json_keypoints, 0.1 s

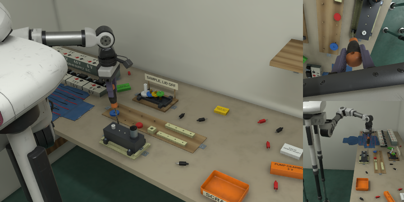R 667 41 206, 0 0 -100, -96 -29 1, 31. Camera -229 -677 892, 72 44 -55, 49 -87 -6
{"arm": {"points": [667.3, 41.8, 326.2, 691.1, 48.8, 206.1, 642.4, 33.8, 206.4]}}

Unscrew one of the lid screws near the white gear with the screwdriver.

{"arm": {"points": [667.1, 43.2, 324.2, 686.6, 48.5, 204.1, 647.0, 35.2, 204.3]}}
